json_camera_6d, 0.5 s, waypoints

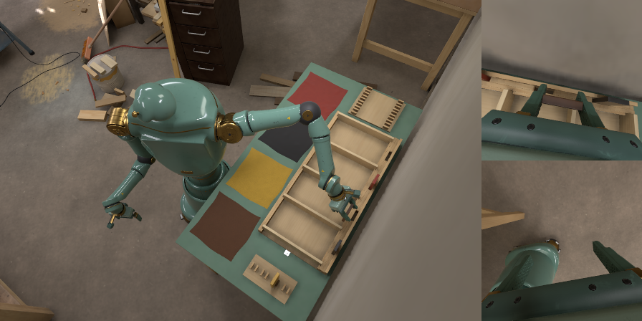R -587 302 1797, 10 45 89, -99 -7 14, 110. L 473 224 1465, 58 65 49, -57 75 -33, 55. Base. Camera 2396, -9 -45 -89
{"right": {"position": [-0.587, 0.302, 1.797], "rotation": [-0.122, 0.890, -0.440, -0.988, -0.066, 0.140], "gripper": 0.110}, "left": {"position": [0.473, 0.224, 1.465], "rotation": [0.585, 0.089, -0.806, -0.572, 0.751, -0.331], "gripper": 0.055}, "base": [0.000, 0.000, 0.000]}

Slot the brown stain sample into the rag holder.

{"right": {"position": [-0.587, 0.302, 1.797], "rotation": [-0.122, 0.890, -0.440, -0.988, -0.066, 0.139], "gripper": 0.110}, "left": {"position": [0.522, 0.218, 1.487], "rotation": [0.583, 0.089, -0.808, -0.570, 0.753, -0.329], "gripper": 0.045}, "base": [0.000, 0.000, 0.000]}
